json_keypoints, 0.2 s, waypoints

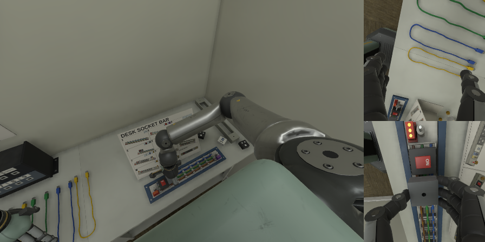R 368 -116 82, 0 0 -100, 100 -1 0, 43, tips 0 -31 144, 23 29 147, 0 29 146, -23 29 146. L 401 383 210, -1 -1 -100, 96 26 -1, 126, tips 0 76 145, 23 -74 147, 0 -74 147, -23 -74 147. Base. Head -30 50. Camera 122 -37 839, 56 -32 -77, -50 -87 0
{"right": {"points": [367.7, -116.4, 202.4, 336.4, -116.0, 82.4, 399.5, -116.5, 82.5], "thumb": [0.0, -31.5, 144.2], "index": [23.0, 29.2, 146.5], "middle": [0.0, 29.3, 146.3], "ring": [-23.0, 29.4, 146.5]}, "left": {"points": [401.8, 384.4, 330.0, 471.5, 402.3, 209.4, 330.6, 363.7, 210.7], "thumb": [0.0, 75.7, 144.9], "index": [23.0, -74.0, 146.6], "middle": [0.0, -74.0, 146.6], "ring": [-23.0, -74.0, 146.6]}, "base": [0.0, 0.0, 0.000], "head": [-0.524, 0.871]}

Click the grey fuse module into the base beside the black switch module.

{"right": {"points": [369.0, -117.9, 201.8, 344.9, -117.7, 81.8, 393.5, -118.0, 81.9], "thumb": [0.0, -5.3, 135.3], "index": [23.0, 14.1, 142.7], "middle": [0.0, 14.3, 142.4], "ring": [-23.0, 14.3, 142.6]}, "left": {"points": [401.6, 384.2, 330.1, 471.4, 402.2, 209.5, 330.5, 363.6, 210.7], "index": [23.0, -74.1, 146.5], "middle": [0.0, -74.1, 146.5], "ring": [-23.0, -74.1, 146.5]}, "base": [0.0, 0.0, -0.001]}
